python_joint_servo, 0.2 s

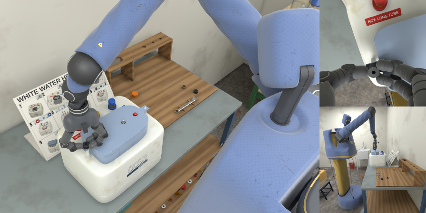R joints 128 -6 -113 111 -52 26 -46, 538 233 263, 0 -1 -100, -28 -96 1, 15, tips 0 -20 158, 15 16 160, -15 18 160. Torso joints 704. Base. Camera -84 528 1113, 50 -52 -70, -67 -74 7
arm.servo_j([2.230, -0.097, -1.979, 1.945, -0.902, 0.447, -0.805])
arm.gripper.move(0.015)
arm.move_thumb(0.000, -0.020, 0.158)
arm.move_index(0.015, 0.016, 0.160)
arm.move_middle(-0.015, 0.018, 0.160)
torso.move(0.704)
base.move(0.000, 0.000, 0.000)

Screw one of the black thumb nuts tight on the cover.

arm.servo_j([2.188, -0.079, -1.940, 1.947, -0.961, 0.419, -0.380])
arm.gripper.move(0.000)
arm.move_thumb(0.000, -0.017, 0.157)
arm.move_index(0.015, 0.014, 0.159)
arm.move_middle(-0.015, 0.014, 0.159)
torso.move(0.706)
